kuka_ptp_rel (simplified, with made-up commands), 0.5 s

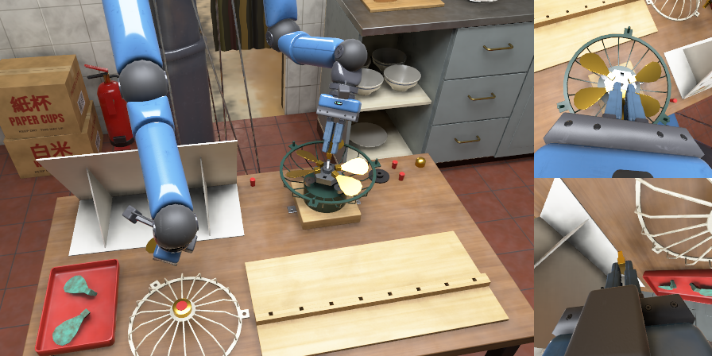R joints 20 42 35 -4 -111 -62, 498 -382 102, -54 12 -83, 53 -71 -45, 11. L joints -8 5 106 27 -86 134, 524 52 175, 31 -49 -81, -85 -53 0, 11. Torso joints 835. Base. Camera 1167 -622 901, -60 45 -67, 61 80 -1

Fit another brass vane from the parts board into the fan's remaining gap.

R: PTP_REL {A1 -0.08, A2 0.09, A3 -0.17, A4 0.01, A5 0.06, A6 0.10}
R: GRIP(0.0)
L: PTP_REL {A1 0.31, A2 -0.19, A3 -1.28, A4 0.15, A5 1.17, A6 -0.82}
L: GRIP(0.5)
